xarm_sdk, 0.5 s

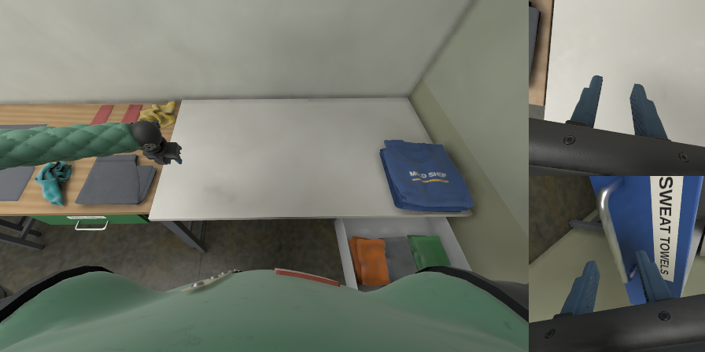R 58 -564 735, 79 -26 -55, 57 0 82, 42. L 610 352 1003, 26 0 -97, 0 -100 0, 33. Base. Head 0 58. Camera 125 -1 1675, 53 0 -85, 0 -100 0
right.set_servo_cartesian([58.0, -563.6, 735.3, 124.1, 8.7, 77.4])
right.set_gripper_position(328)
left.set_servo_cartesian([610.4, 351.7, 1002.5, -179.9, -15.0, -0.1])
left.set_gripper_position(255)
base.move(0.0, 0.0, 0.0)
head.move(0.0, 58.0)

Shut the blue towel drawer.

right.set_servo_cartesian([93.3, -575.5, 708.0, 124.2, 8.7, 77.7])
right.set_gripper_position(256)
left.set_servo_cartesian([610.5, 351.4, 1002.7, -179.9, -15.0, -0.2])
base.move(0.1, 0.0, 0.0)
head.move(0.1, 58.0)
